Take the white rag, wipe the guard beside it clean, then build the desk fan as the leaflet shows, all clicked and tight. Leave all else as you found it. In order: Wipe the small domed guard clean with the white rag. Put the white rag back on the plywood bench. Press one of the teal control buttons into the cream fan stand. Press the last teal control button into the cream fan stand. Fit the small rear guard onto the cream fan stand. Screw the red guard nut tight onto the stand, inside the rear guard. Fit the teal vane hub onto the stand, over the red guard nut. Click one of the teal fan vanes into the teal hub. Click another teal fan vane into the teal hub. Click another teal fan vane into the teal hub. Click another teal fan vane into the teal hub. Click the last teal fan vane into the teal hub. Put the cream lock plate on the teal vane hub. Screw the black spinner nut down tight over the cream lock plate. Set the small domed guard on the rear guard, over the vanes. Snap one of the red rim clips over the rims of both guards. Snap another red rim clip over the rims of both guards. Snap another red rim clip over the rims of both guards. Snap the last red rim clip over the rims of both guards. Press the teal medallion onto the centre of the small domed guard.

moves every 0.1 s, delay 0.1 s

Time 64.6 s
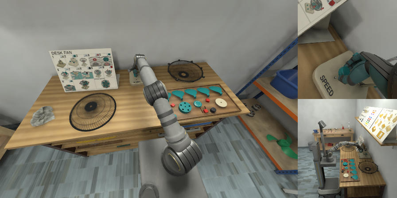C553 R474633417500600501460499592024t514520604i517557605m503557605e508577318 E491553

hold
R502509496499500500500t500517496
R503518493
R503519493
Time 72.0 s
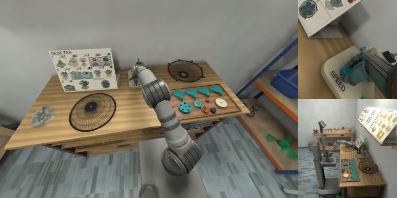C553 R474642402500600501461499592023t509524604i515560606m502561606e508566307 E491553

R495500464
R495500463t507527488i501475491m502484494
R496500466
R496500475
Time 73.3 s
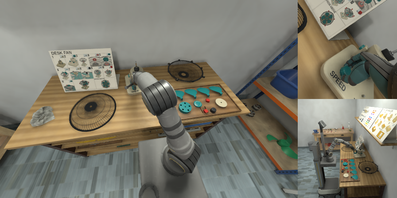C553 R472642386499600501463499593023t508525603i518559606m503562606e508558295 E491553

R493500460499510500500
R493500461499510499500
R495500461499510499500
R497500462498510499500t506524490m501481494
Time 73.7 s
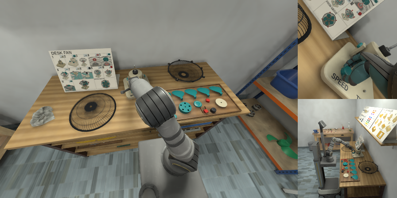C553 R470642374499600502475498597021t510528602i518559606m503564607e503556283 E491553

R499501461498510500500
R501501461498511500500t503514493
R500502460498510500500t502508496i500490495
R500502459498507499500
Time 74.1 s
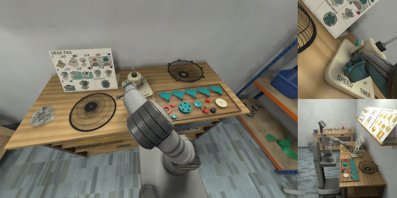C553 R470641363499600502488498599007t512542597i517546602m503578608e501556271 E491553

R501502459m501465492
R501502460i498491496e505500468
R501502470i498491496
hold
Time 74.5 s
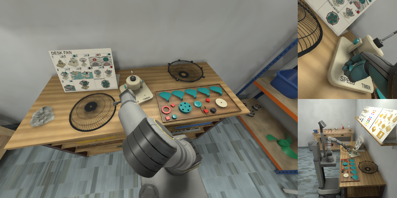C553 R470641351499600502492498600007t512542597i518546602m502579608e502556261 E491553

hold
Rt503506497m502468492
R501499499500500500500t502499500i500496498m501473493
Rt501491503i500501500m501478495
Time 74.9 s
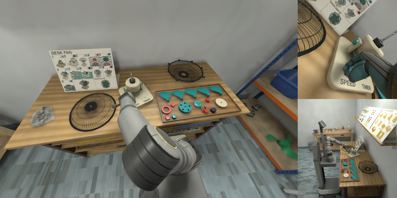C553 R470641350499600501492499600004t512542598i517546602m503572608e502556261 E491553

Rt500484505i501506502m501483496
Rt500483505i501508503m501487497
Rt500488503
Rt500497501i500501501m500486497
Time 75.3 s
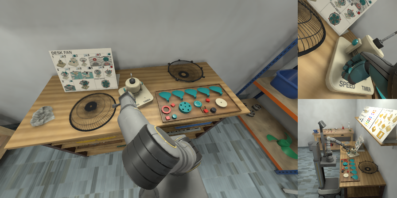C553 R470641351499600502492498600018t513529602i518551604m503568608e502555261 E491553

Rt501513496i499491497m500482495
Rt503524490i499483493m501477493
Rt503524490i499484493
Rt502515493m501477492
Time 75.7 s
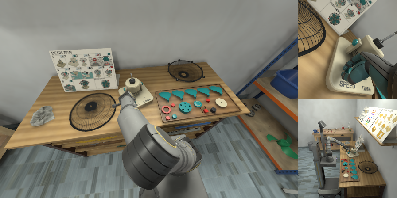C553 R470641351499600502492498600005t513538599i518544602m503567608e502555261 E491553

Rt501504499i499495498m500480494
Rt501496502i499500500m500483495
Rt500488504i500505502m500487497
Rt500485504i501508502m500489497
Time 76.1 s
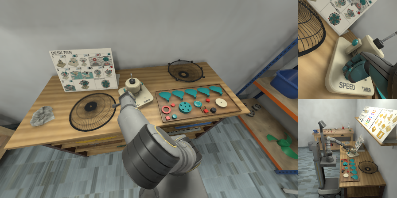C553 R470641351499600502492498600005t512538599i517546603m503564607e502555261 E491553

Ri501506502
Rt501499500i500499500m501486496
Rt502515495i499489496m501482494
Rt503526489i499483492m501478492
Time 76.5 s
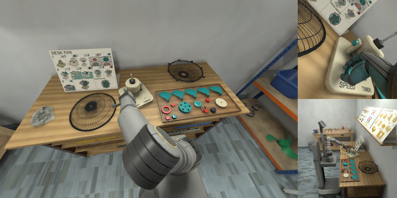C553 R470641350499600502492498600018t513527602i518550605m503565608e502555261 E491553

Ri499486493
Rt502510496i500493497m500480494
Rt502500500i500497499m500483495
Rt501492503i501502501m500487496
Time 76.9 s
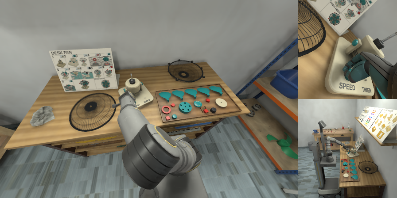C553 R470641350499600502492498600000t512541598i517545602m503562607e502555261 E491553

Rt500485504i500507502m500491497
Ri500507502
Rt500498501i500500501m500488496
Rt502515494i500489496m501483494
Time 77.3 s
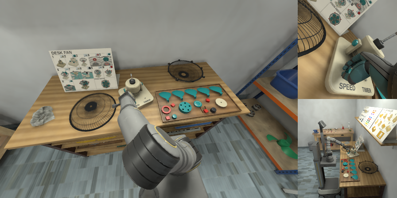C553 R469641350499600502492498600017t512528602i518551604m503563608e502555261 E491553

Rt504525489i499483493m501480493
Ri499486493
Rt502509496i499493496m500482493
Rt501500501i499497499m500485495
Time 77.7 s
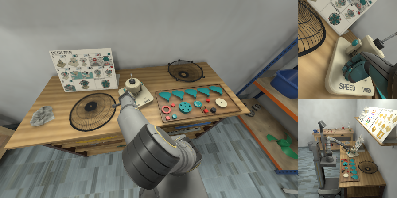C553 R470641350499600502492498600000t513541598i519544602m504560607e502555261 E491553

Rt500492503i499503501m500488496
Rt500485505i500506503m500490498
Rm500490497
Rt500495502i500502501m500488497
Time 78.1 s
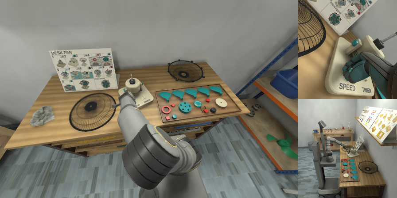C553 R469641350499600502492498600010t512532602i518548605m504561608e502555261 E491553

Rt502512495i499491496m500484494
Rt503525489i499483492m500480492
Rt503523489i499485492m500479492
Rt502513494i498491496m501481493
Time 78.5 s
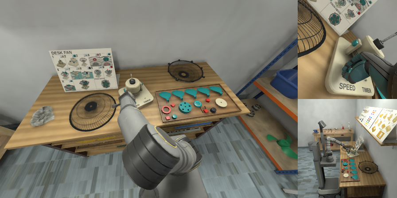C553 R469641350499600502492498600000t513540599i520542602m503560608e502555261 E491553

Rt502500501i497500500m501484494
Rt500488506i499507504m501488496
Rt501482507i500510504m500491497
R501499499t501482506i502511504m500492497
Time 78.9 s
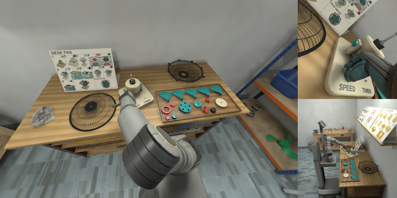C553 R469641350499600502492498600000t510544597i518540602m504559608e502555261 E491553

R501499501499500499500t501481505i502513504m500495497
R500499503498500499500t501487503i500509502m500495497
Rt501487502i499513501m500503498
Rt501485501i499515500m499510498
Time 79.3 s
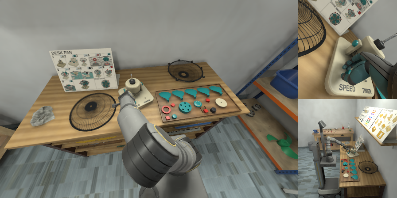C553 R469641351500600500492500600018t511525603i519553606m504558606e502555263 E491553

Rt501487501i500514500m499513499
R501499501i499508500m500509500
Ri499503499m500503500
Rm500499500
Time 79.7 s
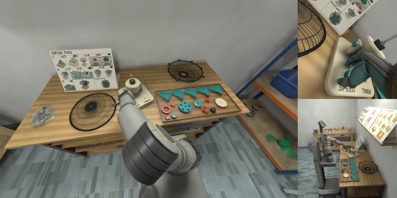C553 R469641351500600500492500600045t512511604i518568606m503569605e502555263 E491553

hold
R501498501
R501496501
R501491500
R501485498
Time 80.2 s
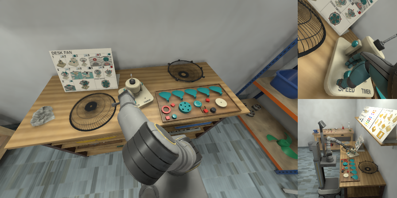C553 R469640351500600500492500600046t513510604i517568605m503568605e502555263 E491553

R501479495
R502475491
R503476490
R502481491
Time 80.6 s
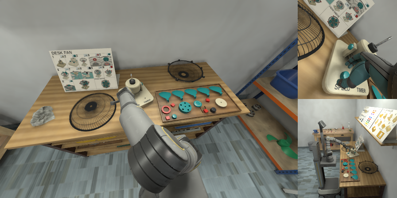C553 R469632349500600500492500600046t513510604i517568605m503568605e507553258 E491553

R502489494
R501495498
R501498500
hold
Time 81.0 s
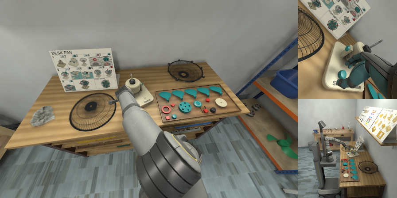C553 R470628347500600500492500600046t513510604i517568605m503568605e509553257 E491553

hold
R501484501
R501472501
R501473501
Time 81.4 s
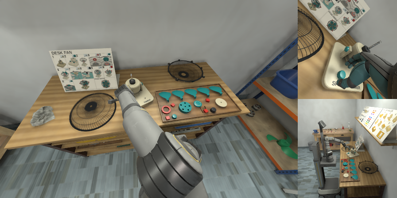C553 R470625347500600500492500600046t513510604i517568605m503568605e509553256 E491553

hold
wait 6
R501500501
hold
hold
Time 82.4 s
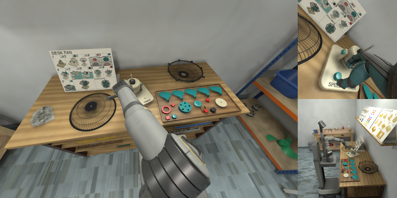C553 R470621347500600500492500600046t513510604i517568605m503568605e511552255 E491553

hold
Re504497504
hold
hold
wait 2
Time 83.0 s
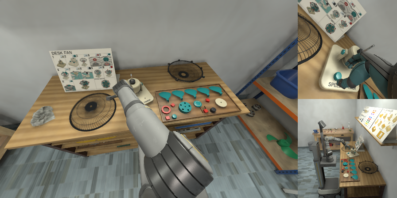C553 R470621347500600500492500600046t513510604i517568605m503568605e512551256 E491553

B499497500
B497489500
B493477500
B489465500
B486455501
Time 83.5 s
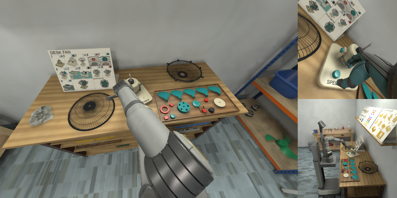C553 R470621347500600500492500600046t513510604i517568605m503568605e516551256 E492553

B484447501
B483441500
B482437500
B481435501
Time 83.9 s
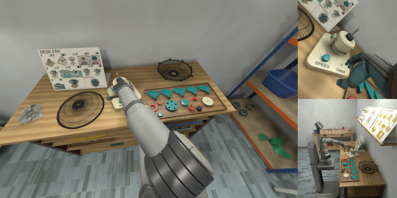C553 R470621347500600500492500600046t513510604i517568605m503568605e516551256 E491553

B481436501
B481439501
B483444500
R500500501 B485451500
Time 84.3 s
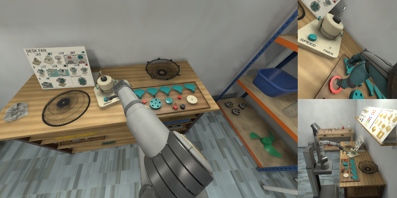C553 R470621347500600500492500600046t513510604i517568605m503568605e515551256 E491553

B489461500
B492472501
B495483500
hold
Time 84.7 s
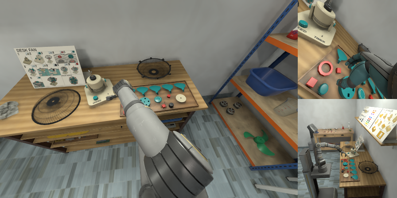C553 R469621347500600500492500600046t513510604i517568605m503568605e512551256 E491553

hold
hold
hold
hold
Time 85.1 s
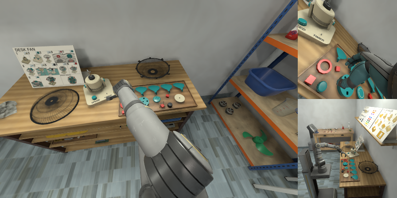C553 R470621347500600500492500600046t513510604i517568605m503568605e512551256 E491553

R500512494500499500500t500502500i500499500
R499525487500498500500t500506500i500496500m500498500
R499534483500498500500t500503500i500498500e497502495
R499535484500498501500t500505500i500497500e498501499
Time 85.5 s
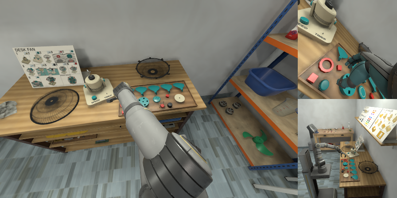C553 R469626344500600500490500600041t513513604i517566605m503567605e511552255 E491553

R499535487500498501500t500499500i500500501e495502501
R500535491t500499500e491503504
R500530495500499500500i500501500
R501523498
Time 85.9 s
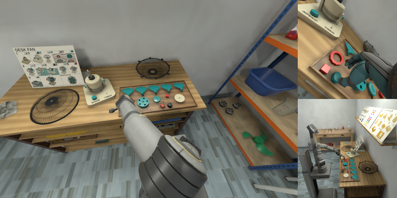C553 R469639340500600500488500599040t513513604i517566606m503566605e509553256 E491553

R501516500
R501510501t500503500i500497500m500498500
R500505504i500498500m500499500
R500502506t501508500i500495500m500498500
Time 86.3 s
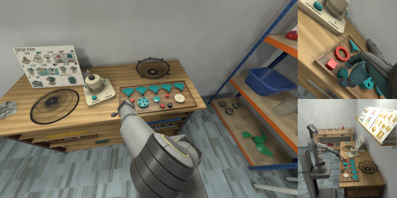C553 R469645339500600500488500599039t513514604i517565605m503565605e506554257 E491553

R500501507t500502500i500498500m500497500
R500500506t500504500i500496500m500498500
R500501504t500510498i500493499m500496500
R500502503t500499500i501500500m500499500
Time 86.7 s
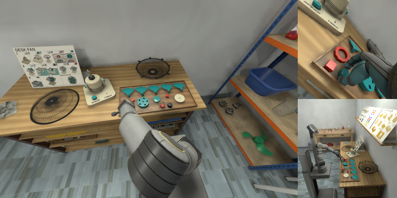C553 R468646341500600500488500599031t513518604i517561605m503563605e505554259 E491553

R501503502i500502500
R501503502t500494501
hold
hold
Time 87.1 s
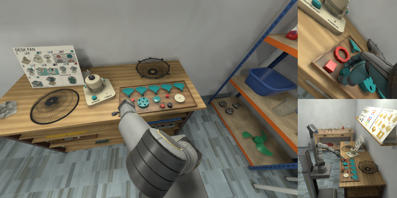C553 R468647342500600500488500599031t513518604i518561605m503562605e504555259 E491553

hold
Rt500506500i500495500m500495500
Ri500489500m500489500
hold
Rt499500500i500495500m500501500
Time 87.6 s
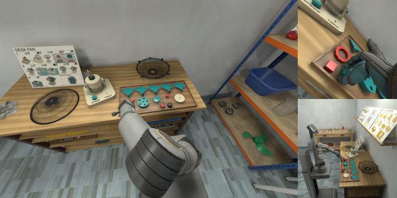C553 R468647342500600500488500599024t513519605i517555605m503558606e504555259 E491553

Rt500506499i500500499m500499499
Rt501513497i500497498m500497498
Rt502518495i500493497m500493498
Rt501513497i500494498m501494498
